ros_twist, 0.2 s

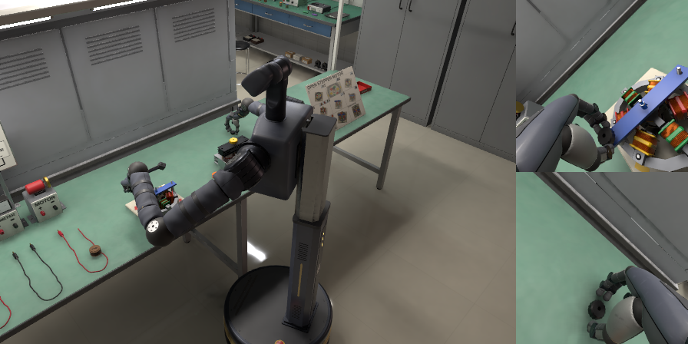R 518 -601 800, 0 -1 -100, 94 -33 0, 40, tips 15 19 124, 23 75 125, 6 74 125, -10 41 66, -21 39 59. L 578 167 888, -1 1 -100, -85 52 1, 20, tips 15 -28 124, 24 -64 125, 6 -62 125, -10 -44 56, -22 -42 51. Base. Camera -389 1216 1997, 31 -75 -59, -92 -39 1

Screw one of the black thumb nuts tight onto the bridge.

right_twist: {linear: {x: 0.000, y: 0.000, z: 0.000}, angular: {x: 0.00, y: 0.00, z: 0.00}}
right_gripper: {position: 0.040}
right_thumb: {thumb_x: 0.000, thumb_y: 0.000, thumb_z: 0.000}
right_index: {index_x: 0.000, index_y: 0.000, index_z: 0.000}
right_middle: {middle_x: 0.000, middle_y: 0.000, middle_z: 0.000}
right_ring: {ring_x: 0.000, ring_y: 0.000, ring_z: 0.000}
right_little: {little_x: 0.000, little_y: 0.000, little_z: 0.000}
left_twist: {linear: {x: 0.001, y: 0.001, z: 0.001}, angular: {x: -0.01, y: -0.02, z: -1.73}}
left_gripper: {position: 0.006}
left_thumb: {thumb_x: 0.000, thumb_y: 0.000, thumb_z: 0.000}
left_index: {index_x: 0.000, index_y: 0.000, index_z: 0.000}
left_middle: {middle_x: 0.000, middle_y: 0.000, middle_z: 0.000}
left_ring: {ring_x: 0.000, ring_y: 0.000, ring_z: 0.000}
left_little: {little_x: 0.000, little_y: 0.000, little_z: 0.000}
cmd_vel: {linear: {x: 0.000, y: 0.000}, angular: {z: 0.00}}
